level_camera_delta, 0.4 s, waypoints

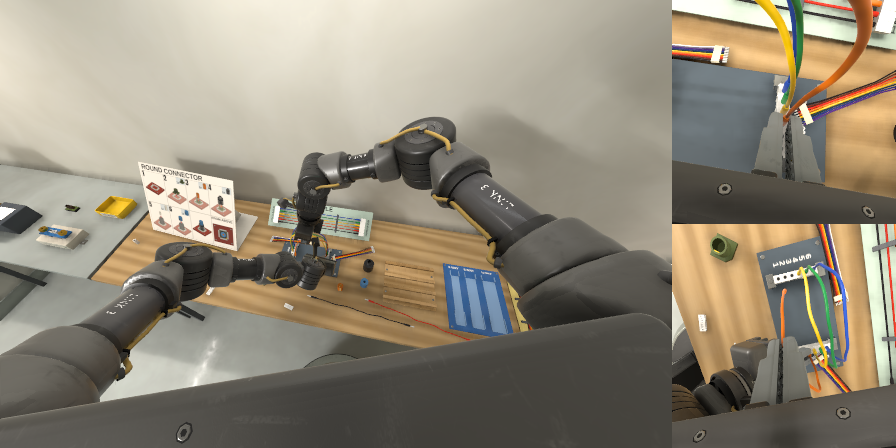R -104 626 402, -21 98 4, 19 0 98, 2. L -42 773 405, 17 76 63, 96 0 -27, 5. Base. Camera 829, 0 80 59, 100 0 0

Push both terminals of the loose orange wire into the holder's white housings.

R500501501500499500498 L499513498499500500495 B500500500
